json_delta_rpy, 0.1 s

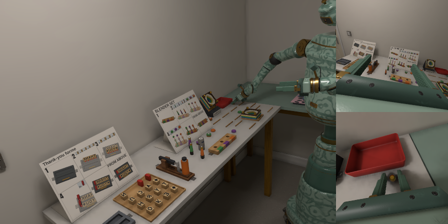R 323 -747 19, 49 -58 -64, -76 -65 0, 30. L 466 193 434, 79 -60 -7, -61 -79 -11, 110. Base. Camera 1123 1280 837, -11 -92 -37, -98 16 -12

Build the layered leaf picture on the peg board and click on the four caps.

{}
